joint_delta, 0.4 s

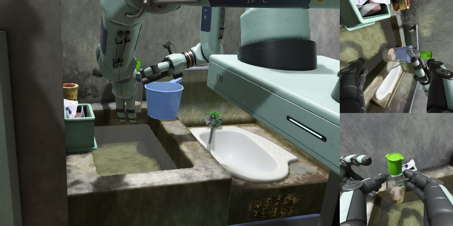R joints 96 49 -1 108 52 89 -90, 264 -642 227, 95 9 -30, -4 -92 -39, 43, tips 0 -35 176, 15 26 177, -15 35 178. L joints -30 99 35 70 26 15 65, 306 -538 213, -30 -81 -51, -18 -47 86, 152, tips 0 92 177, 15 -91 178, -15 -91 178. Torso joints 309. Camera 532 574 526, -29 -90 -32, -96 29 5

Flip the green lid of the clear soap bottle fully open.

R500500500499498501501485t500519495i500485495m500486497 L469496481481509498520500
